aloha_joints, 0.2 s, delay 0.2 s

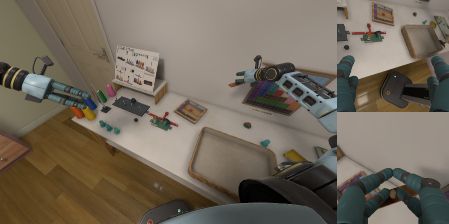R joints -6 83 12 85 76 -40 98, 576 -606 353, 80 -17 -57, -20 -98 0, 0, tips 19 -6 131, 19 7 130, -19 13 131, -19 -12 131. L joints 74 51 -49 85 -63 90 -108, 525 176 434, 2 -74 -67, -82 -40 41, 112, tips 19 66 131, 19 -66 131, -19 -66 131, -19 66 131. Torso joints 779. Base. Camera 134 -23 698, 65 -21 -73, -31 -95 0
[1.295, 0.894, -0.855, 1.481, -1.106, 1.564, -1.891, 1.00, 0.019, 0.066, 0.131, 0.019, -0.066, 0.131, -0.019, -0.066, 0.131, -0.019, 0.066, 0.131, -0.102, 1.449, 0.209, 1.482, 1.325, -0.706, 1.709, 0.00, 0.019, -0.006, 0.131, 0.019, 0.007, 0.130, -0.019, 0.013, 0.131, -0.019, -0.012, 0.131, 0.779, 0.000, 0.000, 0.000]

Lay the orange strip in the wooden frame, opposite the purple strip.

[1.295, 0.899, -0.854, 1.497, -1.106, 1.560, -1.881, 1.00, 0.019, 0.066, 0.131, 0.019, -0.066, 0.131, -0.019, -0.066, 0.131, -0.019, 0.066, 0.131, -0.116, 1.427, 0.244, 1.482, 1.318, -0.721, 1.692, 0.00, 0.019, -0.005, 0.130, 0.019, 0.004, 0.129, -0.019, 0.009, 0.129, -0.019, -0.007, 0.130, 0.779, 0.032, 0.032, 0.063]
